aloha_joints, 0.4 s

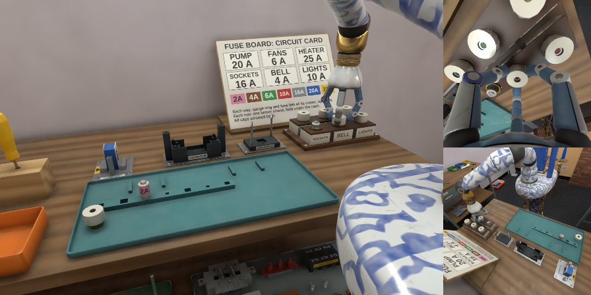R joints -18 66 -58 81 59 67 110, 591 -133 75, 0 2 -100, -94 -35 -1, 35, tips 0 -25 146, 23 12 146, -22 12 146. Torso joints 579. Base. Camera -110 384 371, 88 -21 -43, -24 -97 -4
[-0.319, 1.146, -1.018, 1.414, 1.029, 1.168, 1.926, 0.25, 0.000, -0.025, 0.146, 0.023, 0.012, 0.146, -0.022, 0.012, 0.146, 0.579, 0.000, 0.000, 0.000]

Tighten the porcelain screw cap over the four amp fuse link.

[-0.322, 1.149, -1.020, 1.417, 1.025, 1.165, 1.934, 0.29, 0.000, -0.029, 0.146, 0.026, 0.014, 0.146, -0.025, 0.013, 0.146, 0.579, 0.000, 0.000, 0.000]
